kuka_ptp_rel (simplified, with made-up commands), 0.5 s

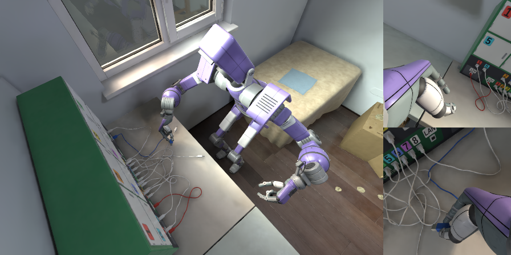R joints 57 43 -23 127 50 -93 114, 484 -134 58, 11 75 -65, 56 -59 -59, 4, tips 15 32 124, 16 57 126, 7 45 65, -10 42 58. L joints -4 37 66 126 95 -68 38, 359 402 163, 42 -73 -54, -86 -50 0, 12, tips 15 -27 124, 15 -66 126, 7 -43 74, -10 -40 66. Torso joints 343. Base. Camera 674 400 1006, -30 -45 -84, -76 64 -7

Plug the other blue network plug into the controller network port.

R: PTP_REL {A1 1.35, A2 0.59, A3 2.20, A4 -2.81, A5 -7.64, A6 -2.46, A7 8.93}
R: GRIP(0.0)
L: GRIP(12.6)
